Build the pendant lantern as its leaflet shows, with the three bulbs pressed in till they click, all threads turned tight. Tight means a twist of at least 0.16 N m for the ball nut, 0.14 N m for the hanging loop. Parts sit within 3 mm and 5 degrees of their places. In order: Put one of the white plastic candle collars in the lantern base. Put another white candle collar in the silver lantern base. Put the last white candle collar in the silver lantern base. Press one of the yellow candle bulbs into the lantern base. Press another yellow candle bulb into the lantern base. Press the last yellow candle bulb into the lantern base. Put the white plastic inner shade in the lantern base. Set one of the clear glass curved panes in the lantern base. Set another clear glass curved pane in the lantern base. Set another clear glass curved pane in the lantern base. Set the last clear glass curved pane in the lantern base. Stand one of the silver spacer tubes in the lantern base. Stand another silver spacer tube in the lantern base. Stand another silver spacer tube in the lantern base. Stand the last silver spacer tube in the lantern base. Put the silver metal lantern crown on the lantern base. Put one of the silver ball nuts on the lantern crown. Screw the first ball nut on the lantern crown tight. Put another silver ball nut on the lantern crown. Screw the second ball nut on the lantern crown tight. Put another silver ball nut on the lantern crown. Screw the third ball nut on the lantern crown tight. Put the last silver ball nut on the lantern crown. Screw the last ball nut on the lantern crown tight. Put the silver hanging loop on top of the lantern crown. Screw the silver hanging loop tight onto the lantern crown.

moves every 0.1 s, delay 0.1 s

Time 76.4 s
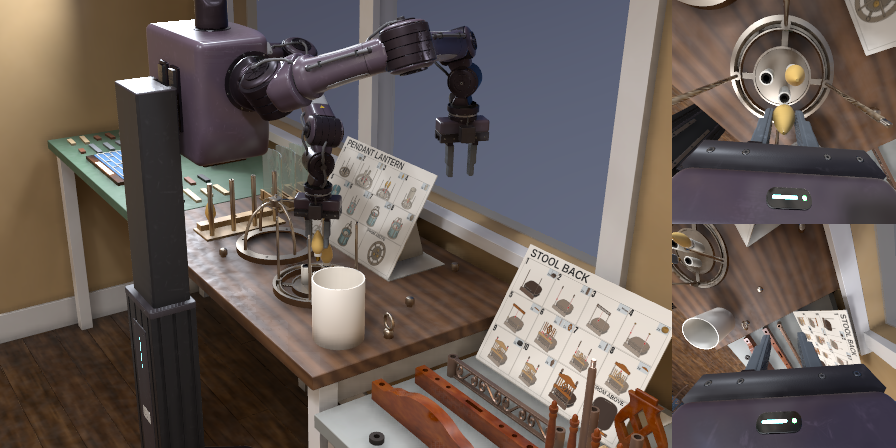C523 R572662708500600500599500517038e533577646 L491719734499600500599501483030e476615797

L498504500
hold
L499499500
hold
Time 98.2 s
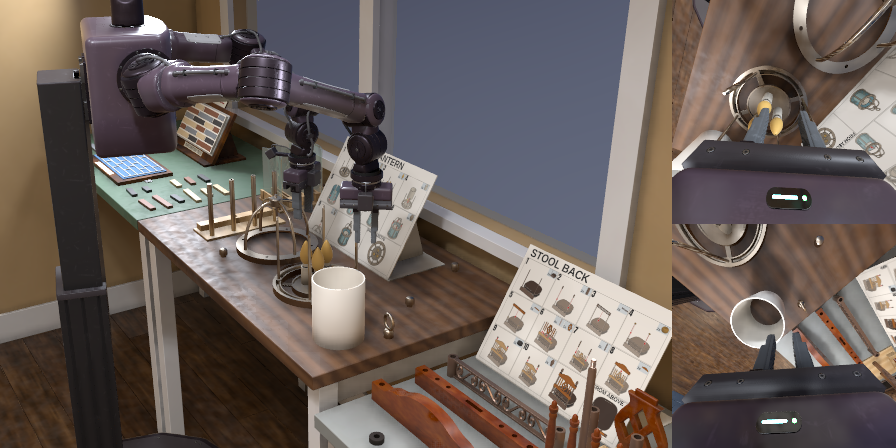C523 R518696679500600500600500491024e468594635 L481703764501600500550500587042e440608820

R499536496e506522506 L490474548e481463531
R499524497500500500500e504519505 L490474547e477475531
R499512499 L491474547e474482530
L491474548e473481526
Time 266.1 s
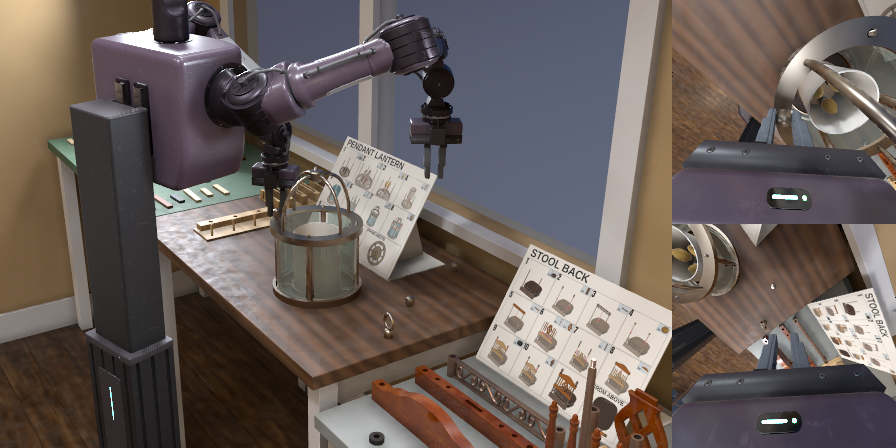C523 R557661702500600500600500500018e533575633 L466702746500600500593500464022e417589782

L498501499500559500500
L498501499500558500500e505494495
L498501499500558500500
L498501499500559500500e503499498
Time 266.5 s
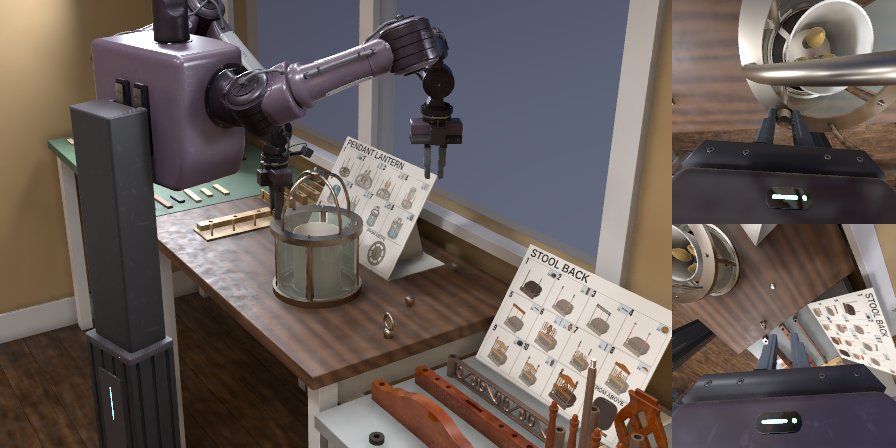C523 R557661702500600500600500500018e533575633 L466702746500600500530500405022e420583779

L498501499500559500500e499507503
L498501499500558500500
L498501499500558500500e502502500
L498501499500559500500e501504501
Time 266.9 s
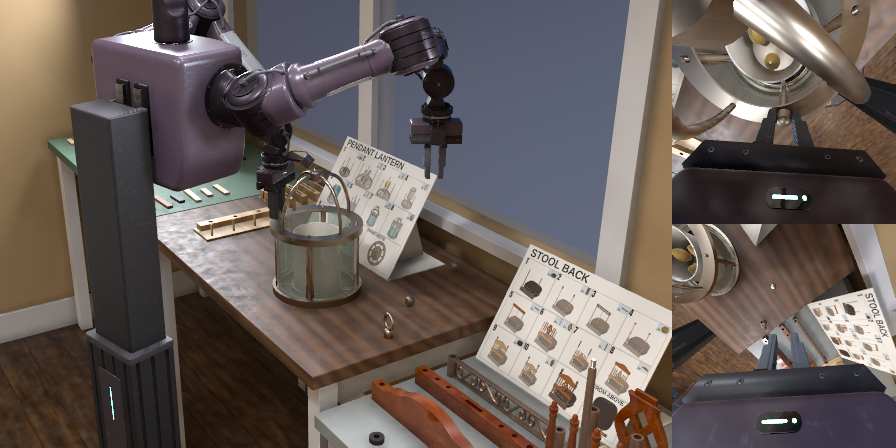C523 R557661702500600500600500500018e533575633 L466702746500600500444500417022e421582778

L498501499499559500500e501502500
L498501499500556500510
L498501499500546500508
L498501499500532501500
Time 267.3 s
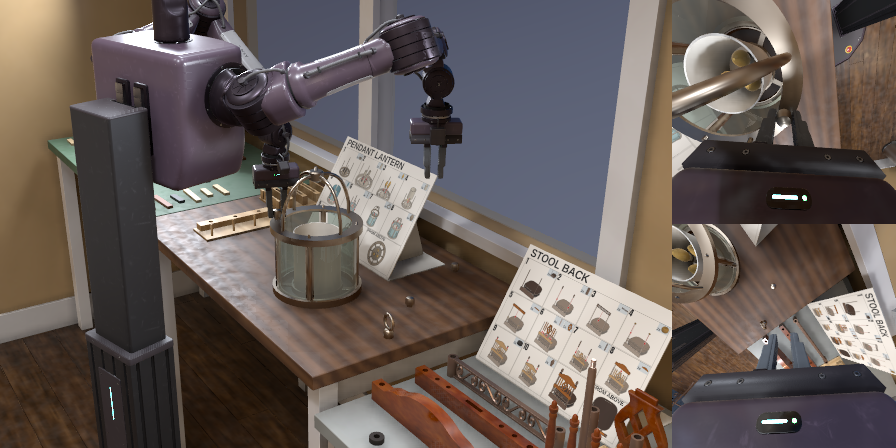C523 R557661702500600500600500500018e533575633 L465702746500600500400500499022e422580777

L498501500500507500500
L499499500500483500500
L498499500500463500500
L498500501500449500500
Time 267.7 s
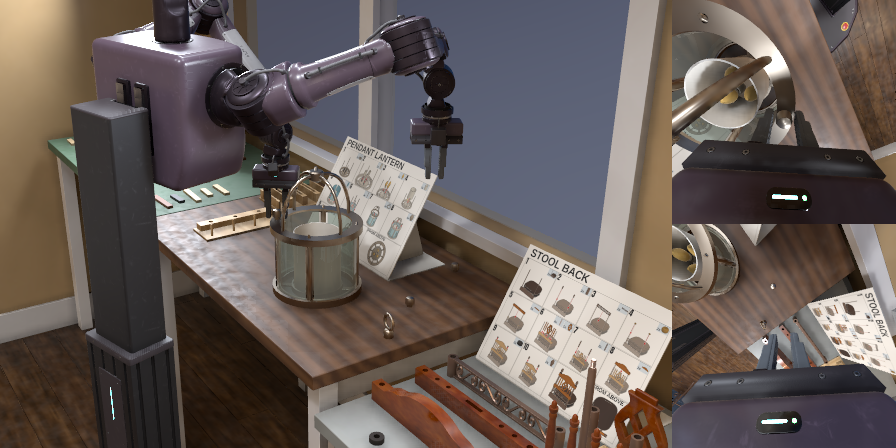C523 R557661702500600500600500500018e533575633 L466703746499600500400499505030e422581777

L498499500500444499500
L498499499500444500500
L499500500500444500500
L499500500500444500500e494513506
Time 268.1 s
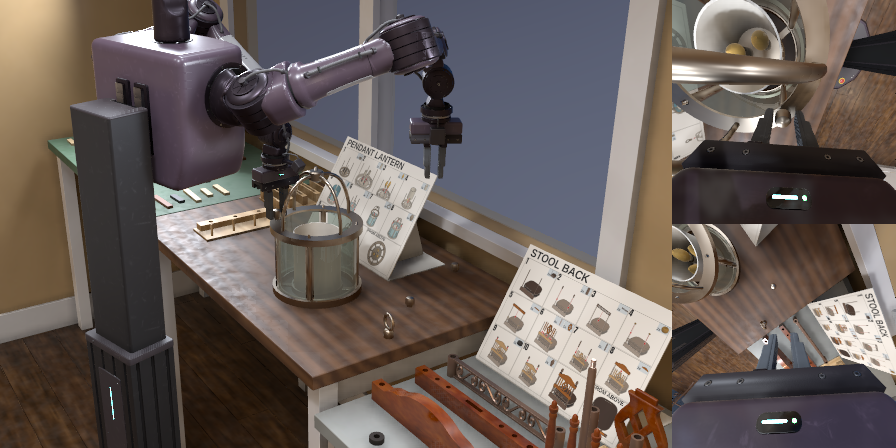C523 R557661702500600500600500500018e533575633 L465703746499600499436499423030e417590783

L499499500500444500500
L499499500501444500500
L498500500501444500500
L498500500500444500500
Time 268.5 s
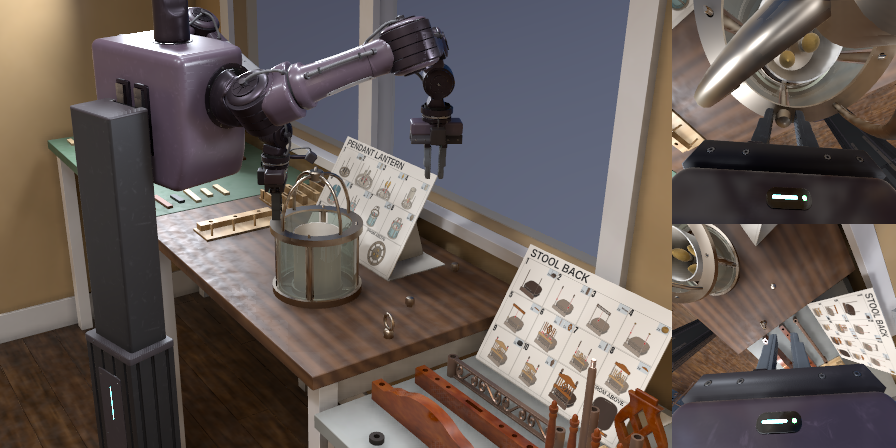C523 R557661702500600500600500500018e533575633 L466703746500600500507500400030e415594784

L498499499500443500500e496512503
L498499499500443500500
L499500500500444500500
L499500500500444500500
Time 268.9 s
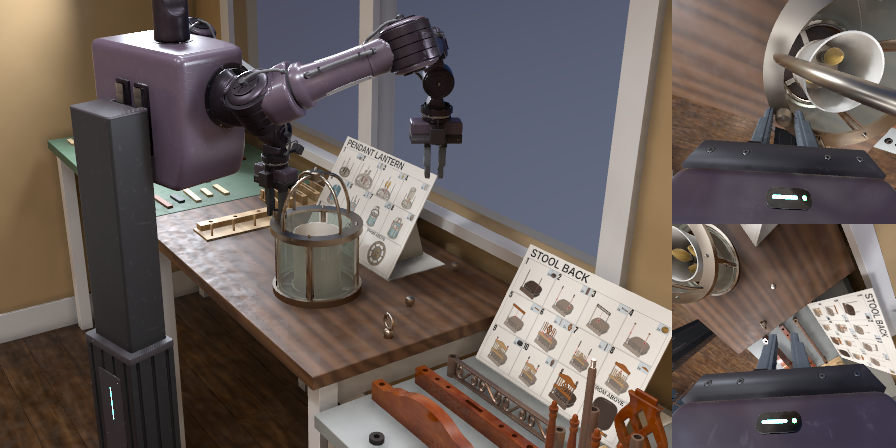C523 R557661702500600500600500500018e533575633 L465702746500600499581500441030e413601786

L499499500500444500500
L498499500501444500500e499510500
L498500500501444500500e503498499
L498500499500444500500
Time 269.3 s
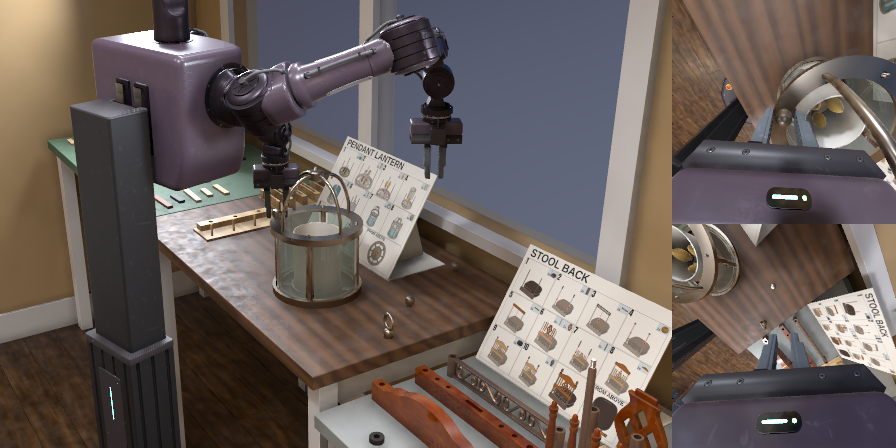C523 R557661702500600500600500500018e533575633 L465702746500600500594500534030e411606787

L499499499500444500500e501498500
L499499500500443500500e501497500
L499499500500443500500e501498500
L498500500500444500500e501498500
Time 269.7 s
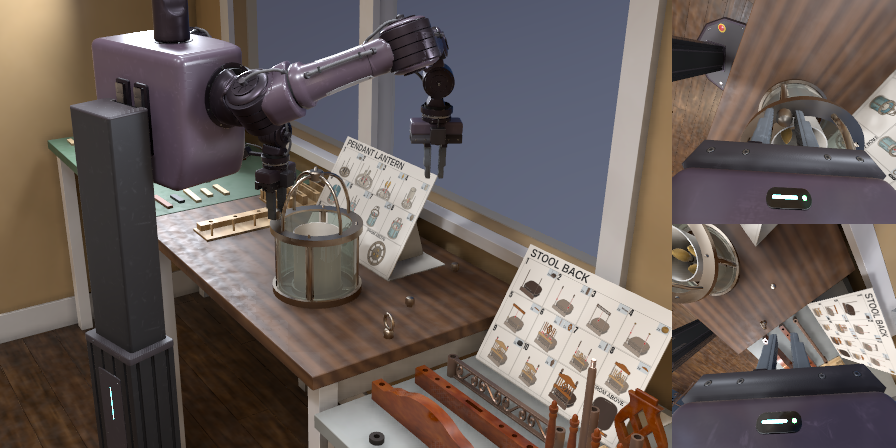C523 R557661702500600500600500500018e533575633 L466702746500600500544500590030e411606787

L498499500500444500500
L498499500500446500482
L498500500500457500500e497508501
L499500500500473500500
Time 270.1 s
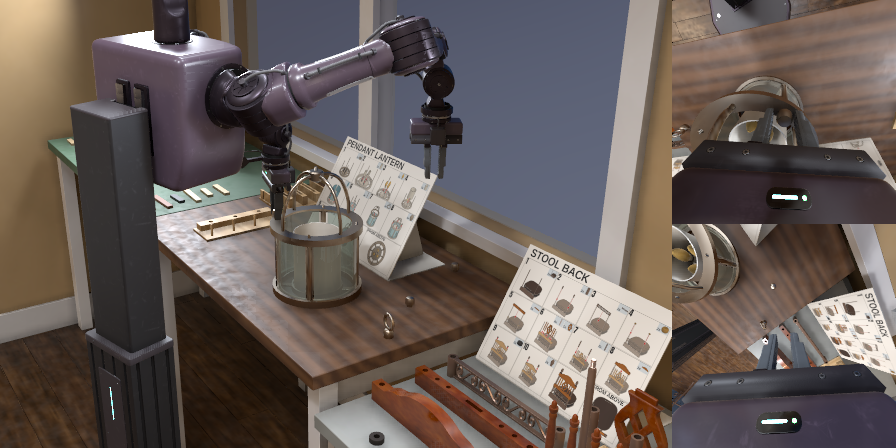C523 R557661702500600500600500500018e533575633 L465702746500600500454500589030e410608787

L499500499500498500500
L498500499500521500500
L498500499500540500500
L498500499500553500500e504488499
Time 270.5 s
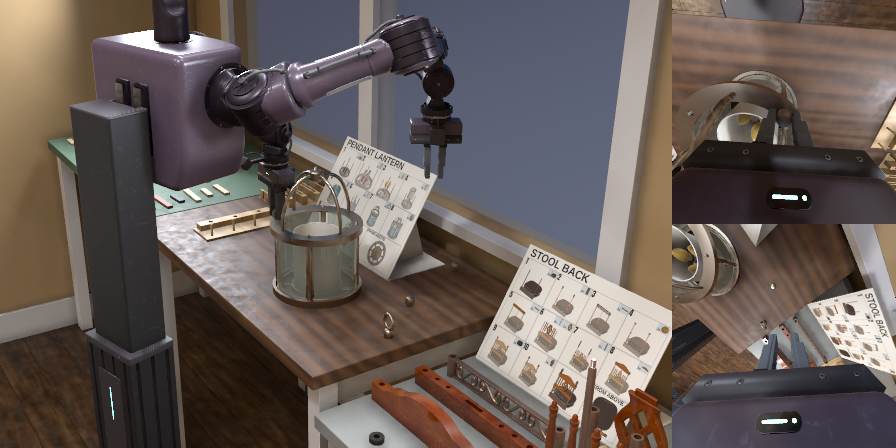C523 R557661702500600500600500500018e533575633 L465702746500600500454500589022e410608787

L498500499500558500500
Re500499504 L498500499500558500500e505486498
L498500499500558500500
L498500499500558500500
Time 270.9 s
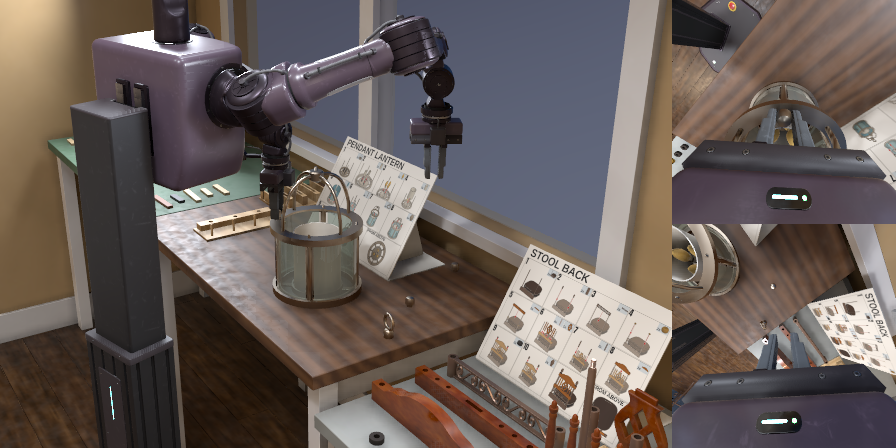C523 R557661702500600500600500500018e533575633 L465702746500600501547500588022e413601786

L498500499499558500500e505486497
L498500499500558500500
L498500499500558500500
L498500499500558500500e506485495
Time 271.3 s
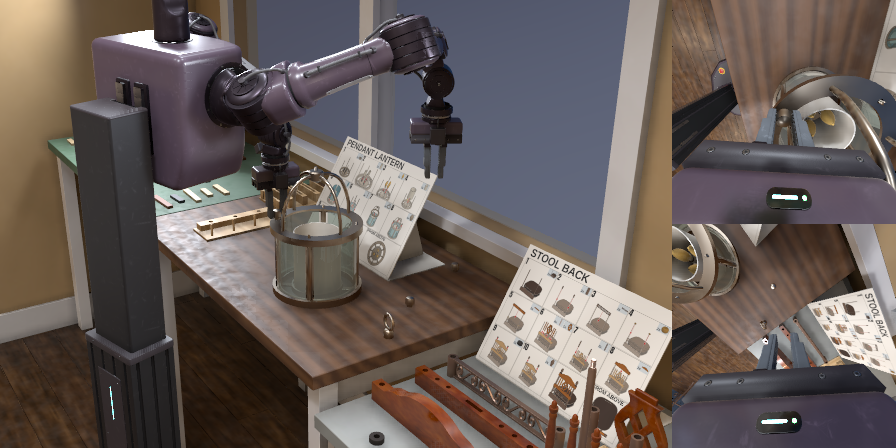C523 R557661702500600500600500500018e533574633 L465702746500600500596500529022e414596785

L498500499500558500500
L498500499500558500500
L498500499500558500500e509484492
L498500499500558500500
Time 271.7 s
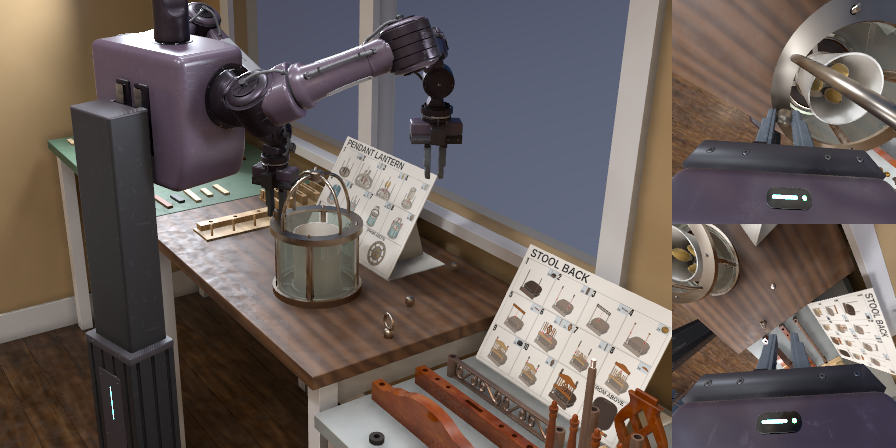C523 R557661702500600500600500500018e533575633 L465703746500600500583500444022e417590783

L498500499500558500500
L498500499500558500500e506490493
L498500499500558500500e505495495
L498500499500558500500e502501499
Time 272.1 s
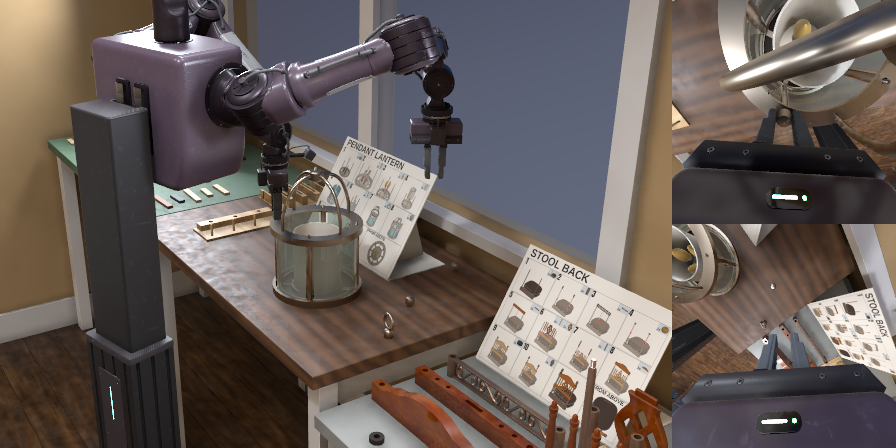C523 R557661702500600500600500500018e533575633 L465703746500600500497500400022e420582779

L498500499500559500500e502501499
L498500499500558500500e502502499
L498500499500558500500e502502499
L498500499500558500510e502501499
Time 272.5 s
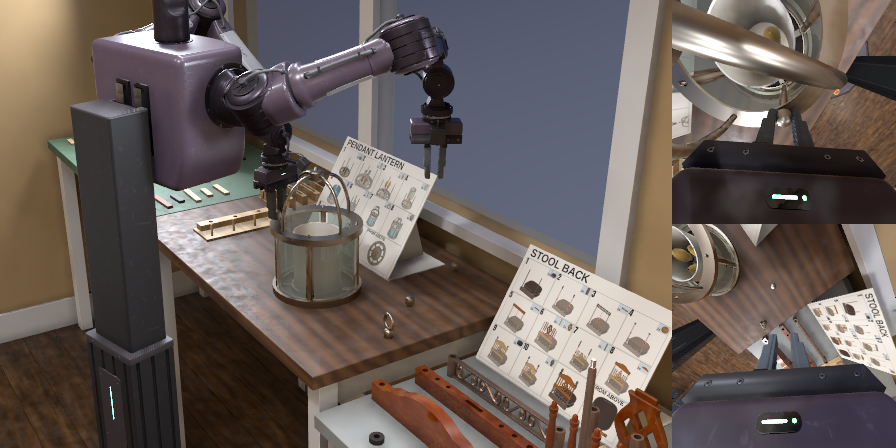C523 R557661702500600500600500500018e533575633 L465703746500600500420500440022e421582778

L498500499500558500508e501505501
L498500499500554500500
L498500499500533500500
L498500499500511500500
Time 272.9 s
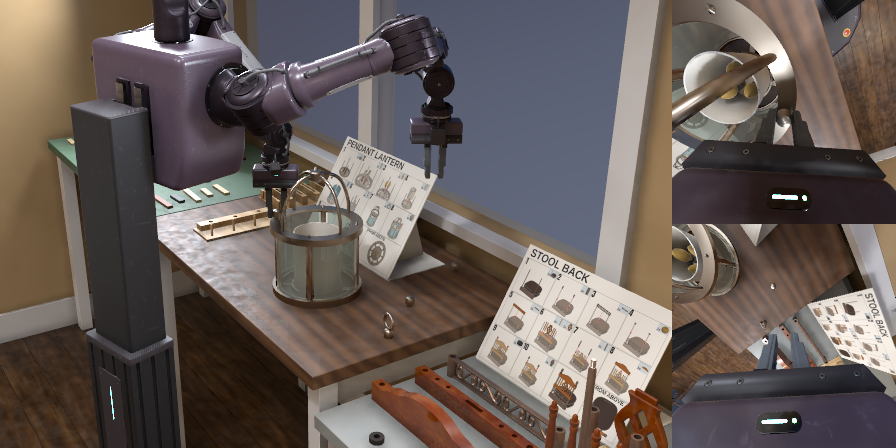C523 R557661702500600500600500500018e533574633 L465703746500600500401500512023e421582778

hold
hold
hold
hold
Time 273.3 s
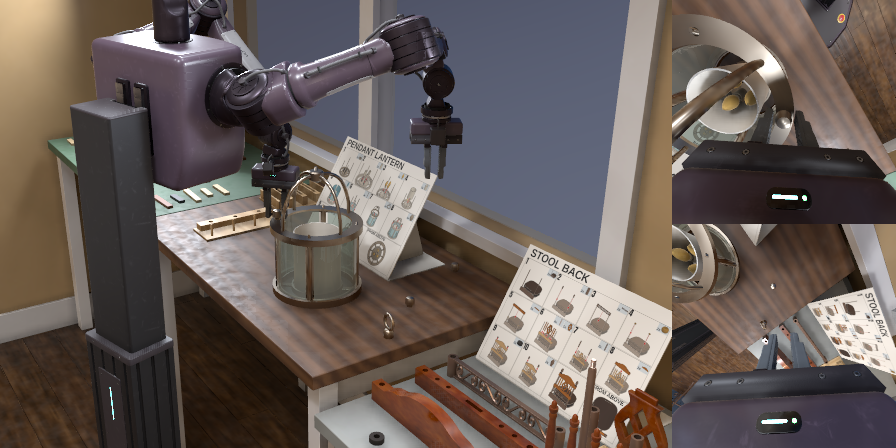C523 R557661702500600500600500500018e533574633 L465703746500600500402500522030e421581778

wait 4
L499499500
hold
hold
L499500499
hold
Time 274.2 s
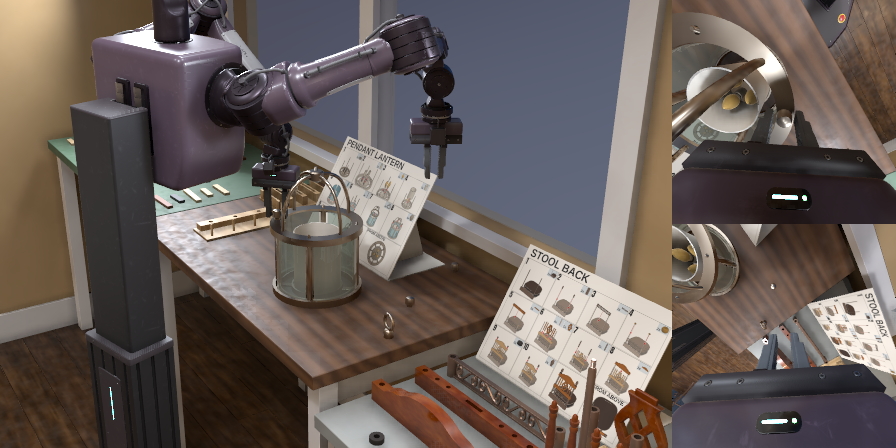C523 R557661702500600500600500500018e533574633 L465703746500600500402500521030e421581778

L499499500500496500500
L498499500500476500500
L498500500500454500500
L498500500500444500500
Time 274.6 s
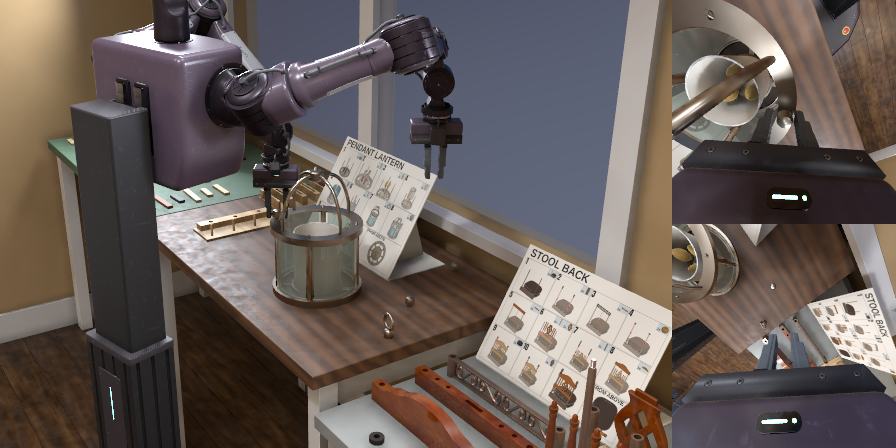C523 R557661702500600500600500500018e533574633 L466703746500600500400500495030e421583778

L498500500500442500500
L498500500500442500500
L499499500500442500500
L499499500501442500500
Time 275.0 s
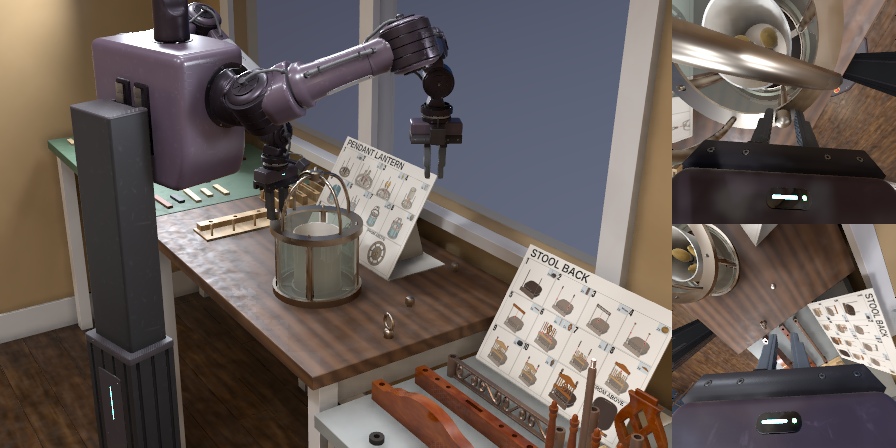C523 R557661702500600500600500500018e533574633 L466703746500600499441499419030e417591783

L498500500501442500500e497514503
L498500499500442500500
L498500499500442500500
L499500500500442500500
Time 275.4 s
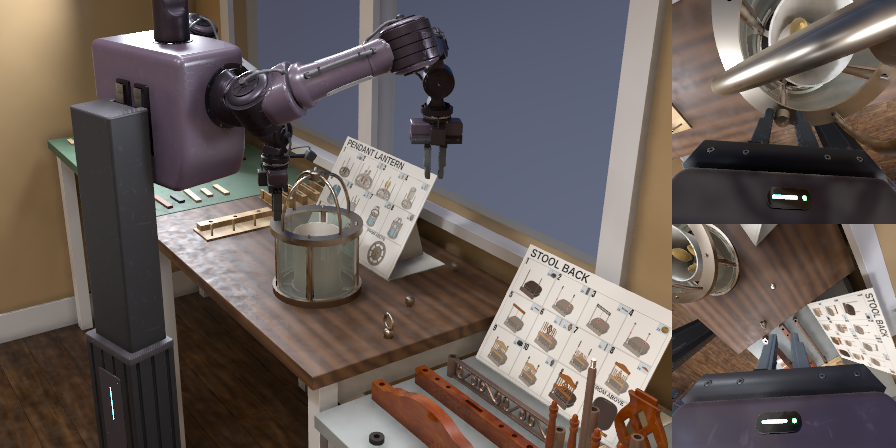C523 R557661702500600500600500500018e533575633 L466703746500600500526500403030e414597785

L499499500500442500500e496514503
L498499500500442500500
L498500500500442500500e497512501
L499500500501442500500
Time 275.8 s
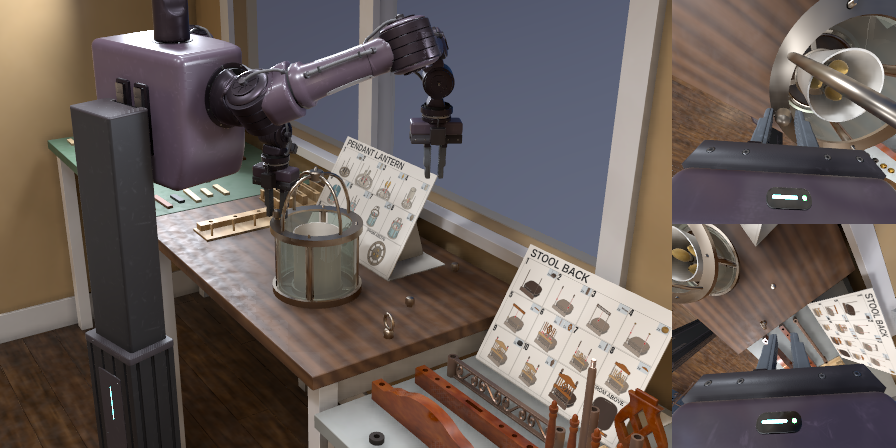C523 R557661702500600500600500500018e533574633 L466703746500600499596500471030e411605787

L499499500501442500500e502503499
L498499499500442500500e502499499
Re502503503 L498499500500442500500e501498500
L499500500500442500500e501499500
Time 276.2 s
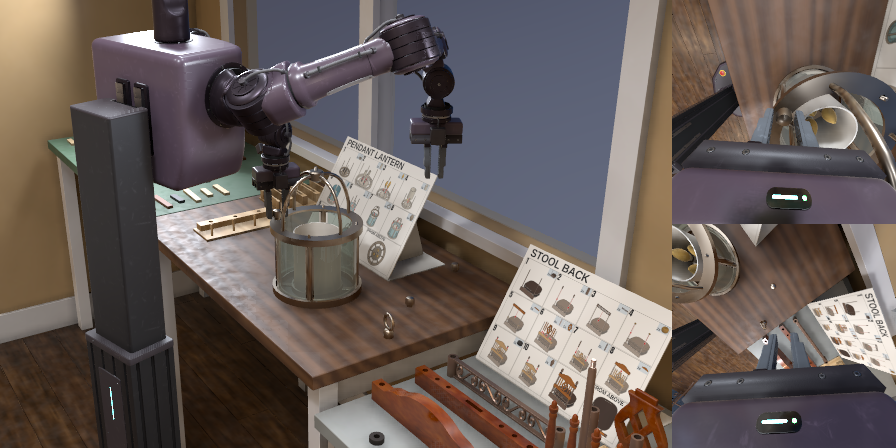C523 R557661702500600500600500500018e533574633 L466703746500600500588500547030e411606787

L499500500500442500500e502502499
L498499500500442500500e502499499
L498499500500442500500
L498500499500442500500e501498500
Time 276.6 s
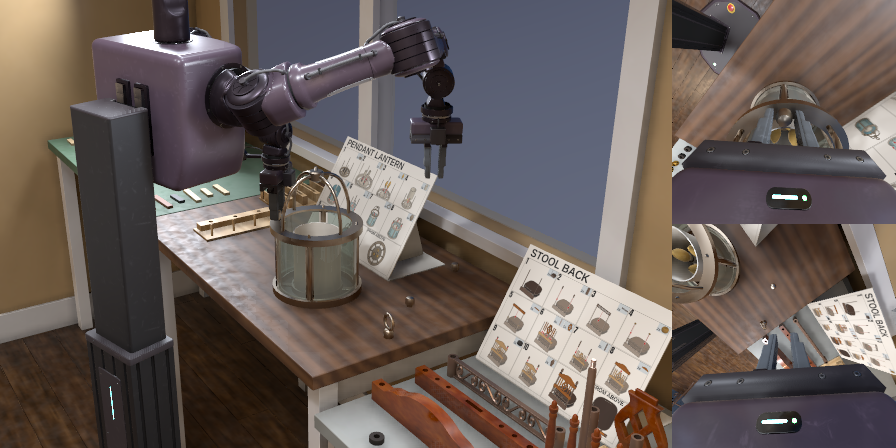C523 R557661702500600500600500500018e533575633 L466703746500600500519500598030e411606787

L498500500500444500482
L499499500500455500500e498504501
L498500500500469500500
L498499500500493500500
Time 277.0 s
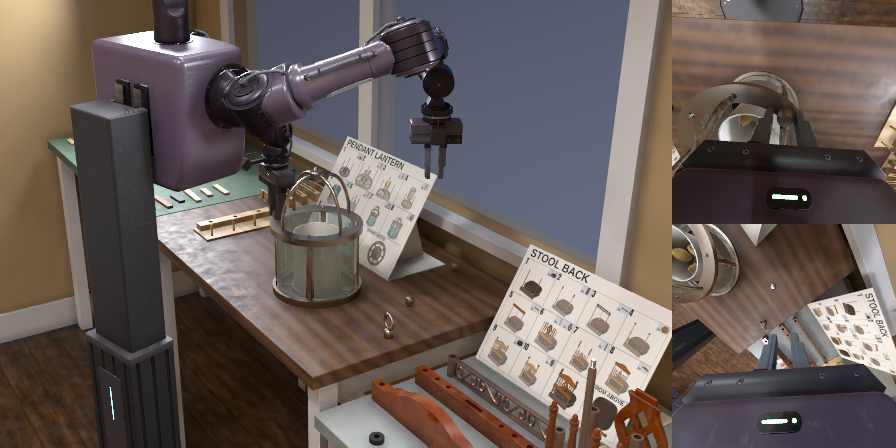C523 R557661702500600500600500500018e533576633 L466703746500600500446500584030e411607787

L498499499500517499500
L500499499500537499500
L500499499500552500500e508486497
L500499499500557500500
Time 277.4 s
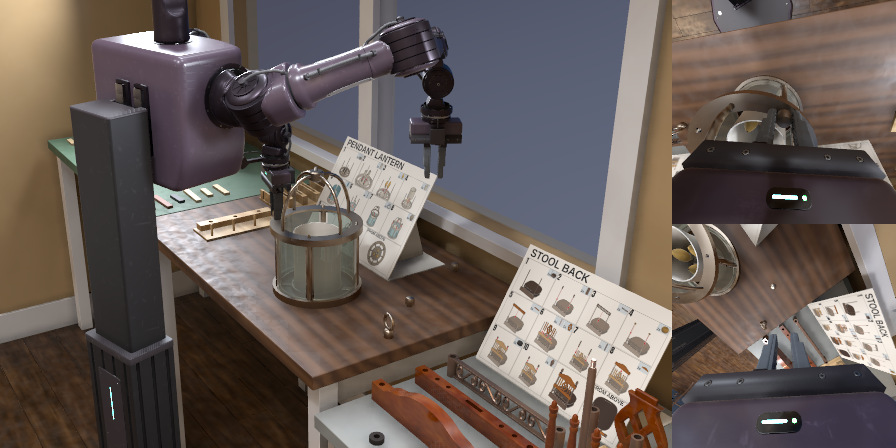C523 R557661702500600500600500500018e533576633 L465703746500600500478500598022e411606787

L500499499500558500500
L500499499500559500500e506487497
L500499498500558499500
L500499498500558499500e505485497
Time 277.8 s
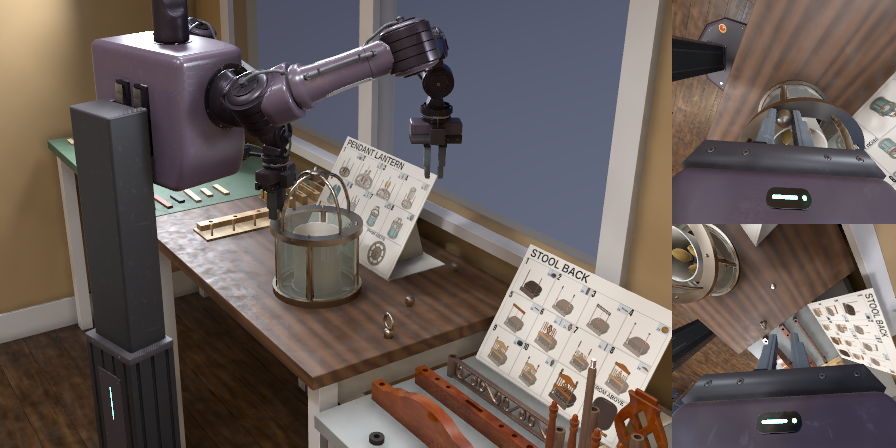C523 R557661702500600500600500500018e533576633 L465703746500600500571500571022e414599785

L499499498500558499500
L499499498500558500500e508485494
L499499498500559500500
L499499498500559500500e508484493
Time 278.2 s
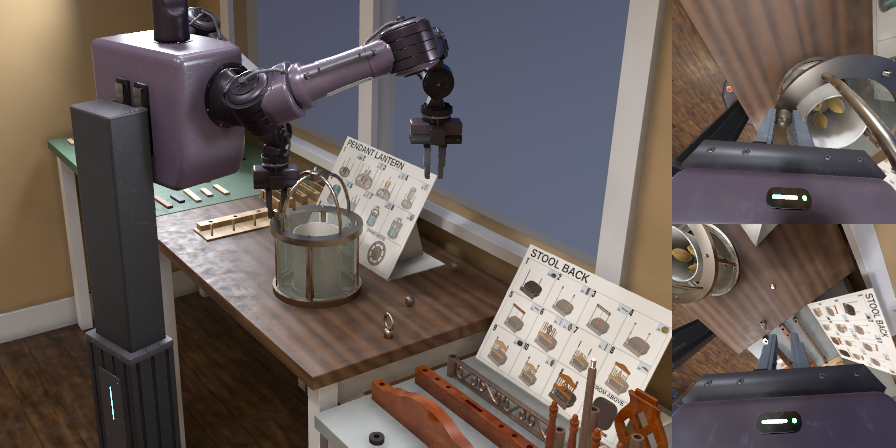C523 R557661702500600500600500500018e533575633 L465703746500600500600500500022e416593784

L499499498499558500500
L499499498499558500500e509485491
L499499498500558500500
L499499498500558500500
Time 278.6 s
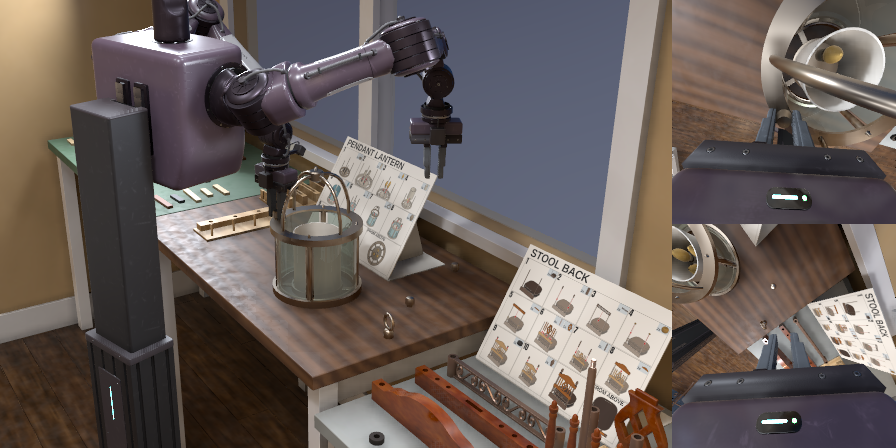C523 R557661702500600500600500500018e533575633 L466703746500600500553500415022e420585780

L499499498499558500500e503494496
L499499498499558500500e499502501
L498499498500559500500e500503501
L498499498499558500500e501501500
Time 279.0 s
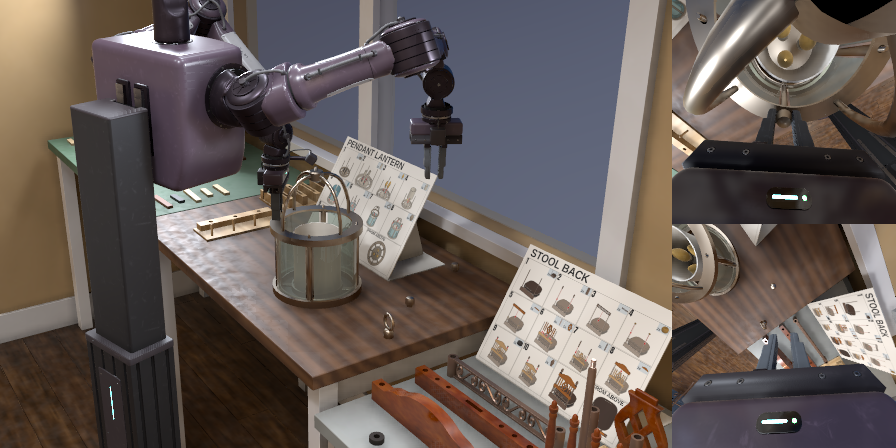C523 R557661702500600500600500500018e533576633 L466703746499600500467500406022e421583778

L499499499499558500500e500501501
L499499499499558500500e501500499
L499499499499558500500e500501500
L499499499500558500500
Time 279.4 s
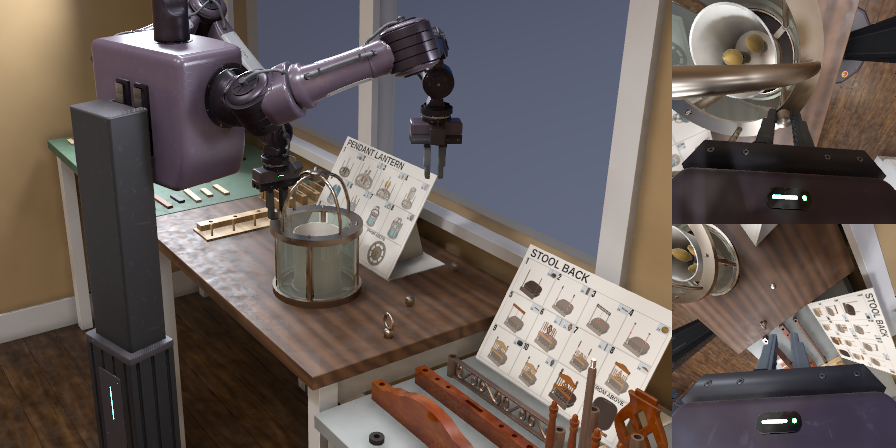C523 R557661702500600500600500500018e533575633 L466703746500600500410500456022e421583778

L499499499500556500510
L499499499500544500508
L499499499500527500500
L499499499500503500500
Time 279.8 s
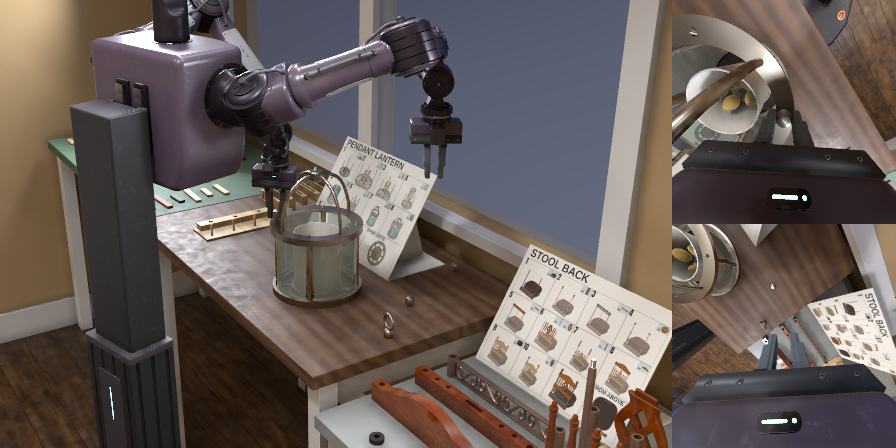C523 R557661702500600500600500500018e533576633 L466703746500600500404500528026e423579776

L498500500500479500500
L498500501500459500500
L498499501500447500500
L498500500500443500500
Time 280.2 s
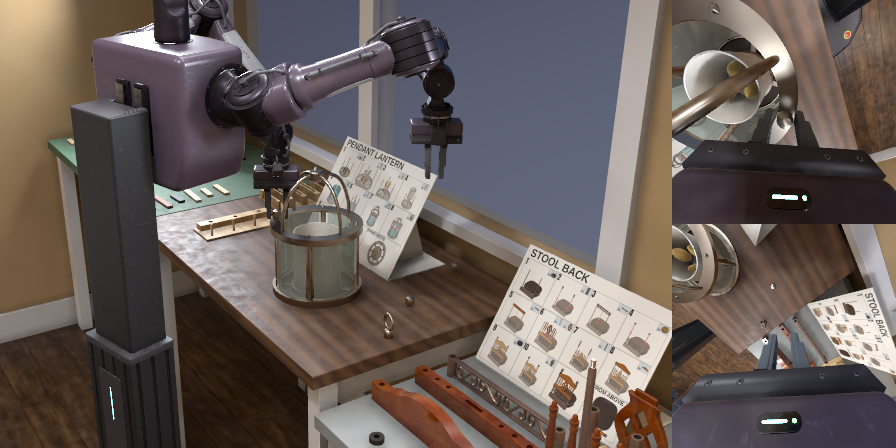C523 R557661702500600500600500500018e533575633 L466703746499600500401500488030e422582777

L498500500500442500500
L499500500500442500500
L499499500500442500500
L498499500500442500500
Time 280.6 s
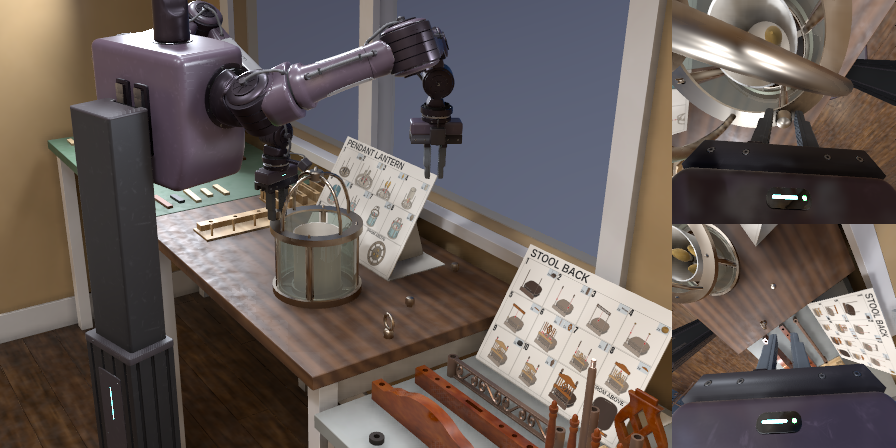C523 R557661702500600500600500500018e533576633 L466703746499600499447499415030e418590782

L498500500501442500500e495514505
L498500499501442500500
L499499499500442499500
L499500500500442499500
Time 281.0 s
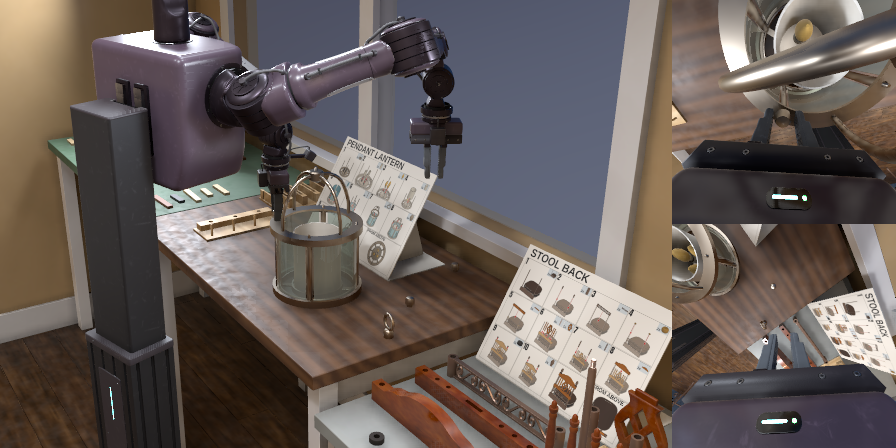C523 R557661702500600500600500500018e533576633 L466703746500600500533500406030e415596785

Re500499504 L498500500500442500500e497513502
L498500500500442500500
L499499500500442500500
L498499499500442500500
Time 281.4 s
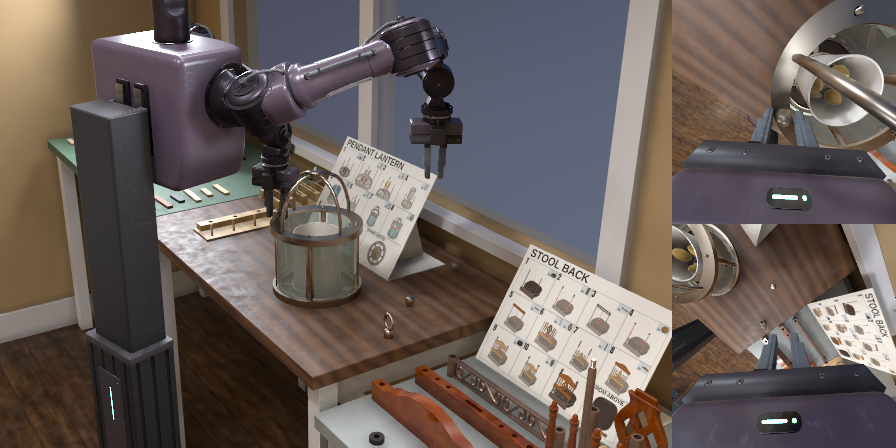C523 R557661702500600500600500500018e533575633 L466703746500600500594499467030e412603786

L498500500500442500500e499508500
L499500500500442500500e503497499
L499499500500442500500
L498499499500442500500e502500499
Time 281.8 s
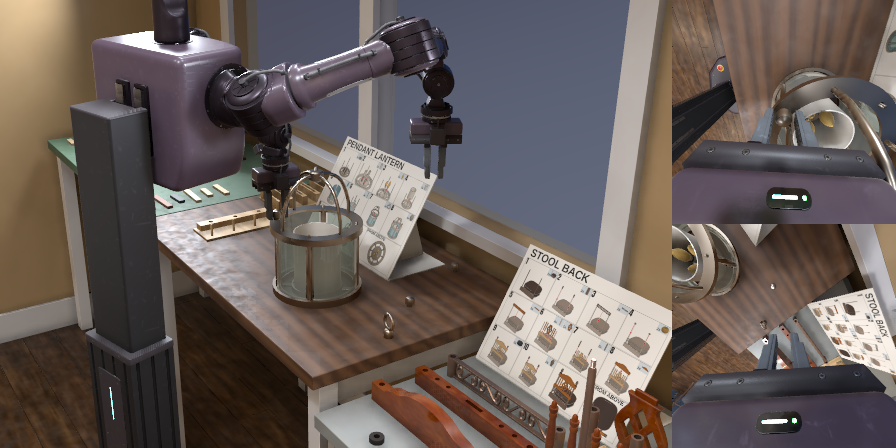C523 R557661702500600500600500500018e533575633 L466703746501600500585499553030e411606787

L498500500500442500500e502500499
L499499500500442500500e504498498
L498500500500442500482e502500499
L499499500500442500500
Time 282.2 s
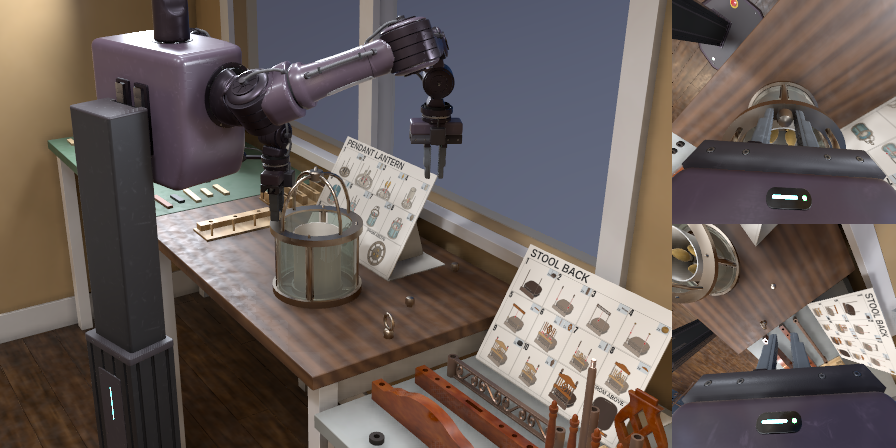C523 R557661702500600500600500500018e533575633 L466703746500600501501499600030e412606787

L498500500500446500500e497510501
L498499500500467500500
L498499499500489500500
hold
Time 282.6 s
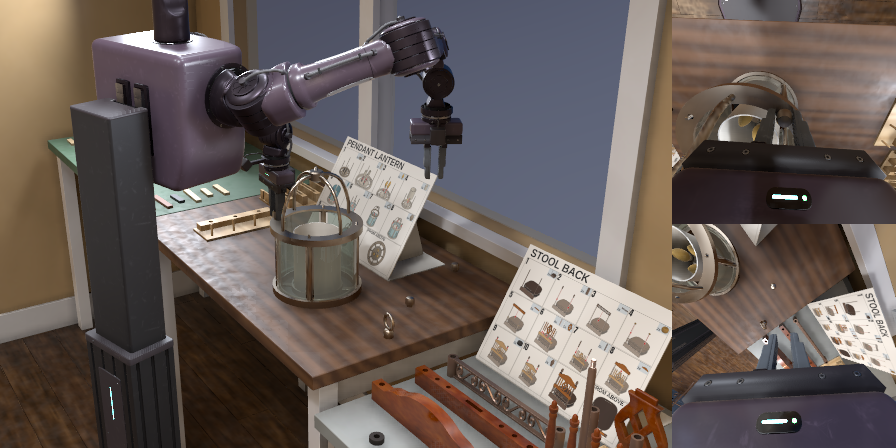C523 R557661702500600500600500500018e533575633 L466703746499600501450499587022e411609787

hold
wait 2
L499499498499525499500
L499499498499550499500
L499499498500558500500e506486498
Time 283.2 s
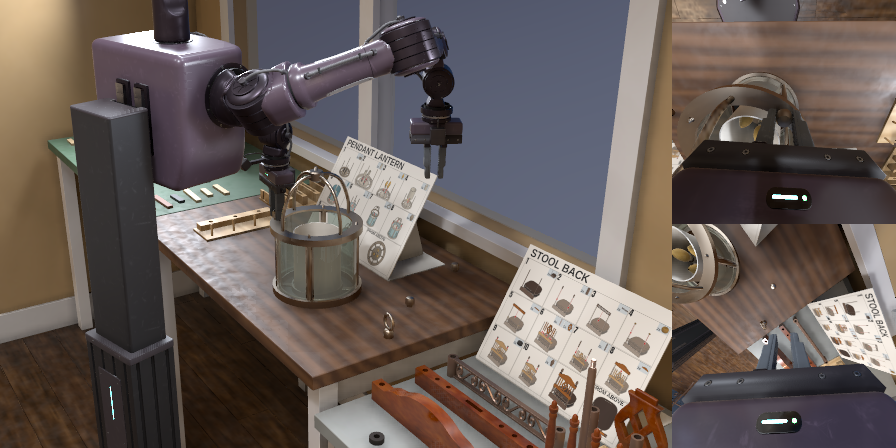C523 R557661702500600500600500500018e533575633 L466703746500600500475500597022e411607787

L499499499500559500500
L499500499500559500500
L499500499500558500500e506487497
L499500499500558500500
